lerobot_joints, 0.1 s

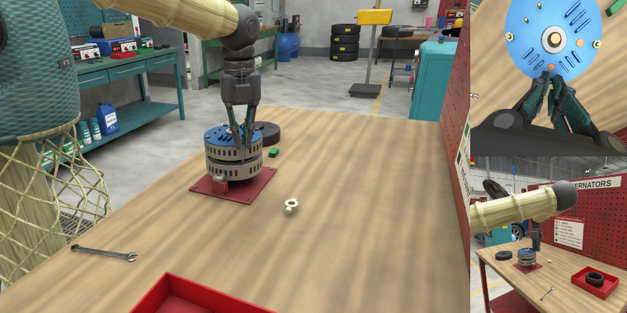R joints 114 49 56 104 -78 -71 -53, 746 -272 149, 1 0 -100, 98 20 1, 9. Torso joints 701. Camera 802 -954 424, -10 90 -42, 100 9 -4
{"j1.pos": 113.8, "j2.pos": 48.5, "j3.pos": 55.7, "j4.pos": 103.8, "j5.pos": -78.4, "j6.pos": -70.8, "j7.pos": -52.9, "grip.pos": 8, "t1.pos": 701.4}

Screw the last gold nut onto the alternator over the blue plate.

{"j1.pos": 114.5, "j2.pos": 48.2, "j3.pos": 54.6, "j4.pos": 104.2, "j5.pos": -78.1, "j6.pos": -70.7, "j7.pos": -27.1, "grip.pos": 6, "t1.pos": 701.7}
